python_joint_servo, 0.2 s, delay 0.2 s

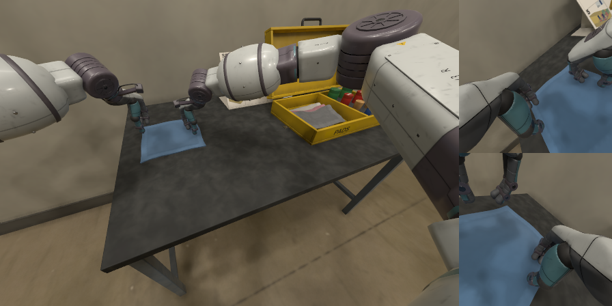R joints -40 146 64 89 72 -46 53, 909 -100 22, 1 0 -100, 97 24 1, 32, tips 21 30 154, 30 83 155, 6 81 155. L joints 130 37 -92 91 64 -63 51, 904 90 88, 2 0 -100, -98 18 -2, 39, tips 21 -28 153, 30 -88 155, 6 -88 155. Torso joints 277. Base. Head -22 42. Camera 256 -31 432, 69 -28 -67, -37 -93 0
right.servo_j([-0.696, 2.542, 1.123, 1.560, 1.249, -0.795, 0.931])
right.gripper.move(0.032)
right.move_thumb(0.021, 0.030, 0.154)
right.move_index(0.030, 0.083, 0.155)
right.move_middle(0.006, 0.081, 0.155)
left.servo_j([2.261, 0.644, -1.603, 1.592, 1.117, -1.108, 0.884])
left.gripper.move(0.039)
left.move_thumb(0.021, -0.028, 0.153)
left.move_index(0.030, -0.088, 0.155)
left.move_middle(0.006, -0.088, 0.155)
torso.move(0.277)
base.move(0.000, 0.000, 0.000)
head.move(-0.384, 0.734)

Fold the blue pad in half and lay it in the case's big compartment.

right.servo_j([-0.700, 2.543, 1.121, 1.560, 1.247, -0.793, 0.933])
right.gripper.move(0.015)
right.move_thumb(0.021, 0.032, 0.153)
right.move_index(0.030, 0.072, 0.154)
right.move_middle(0.006, 0.080, 0.154)
left.servo_j([2.261, 0.644, -1.603, 1.590, 1.118, -1.108, 0.883])
left.move_middle(0.006, -0.088, 0.154)
head.move(-0.382, 0.734)
